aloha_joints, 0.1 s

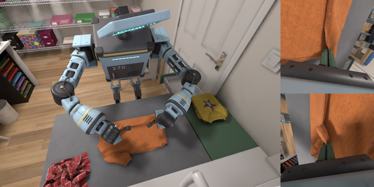R joints 115 21 -108 71 -65 89 -64, 499 -141 799, -48 1 -88, 83 34 -45, 3. L joints 102 26 -93 78 105 -99 -37, 450 146 784, -56 1 -83, -83 1 56, 2. Torso joints 385. Base. Camera 900 -72 1553, -67 15 -73, 22 98 0
[1.788, 0.450, -1.616, 1.364, 1.827, -1.724, -0.650, 0.02, 2.004, 0.365, -1.892, 1.231, -1.136, 1.557, -1.115, 0.03, 0.385, 0.000, 0.000, 0.000]

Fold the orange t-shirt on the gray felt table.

[1.789, 0.444, -1.616, 1.349, 1.831, -1.732, -0.657, 0.01, 2.002, 0.357, -1.891, 1.216, -1.136, 1.562, -1.126, 0.01, 0.385, 0.000, 0.000, 0.000]
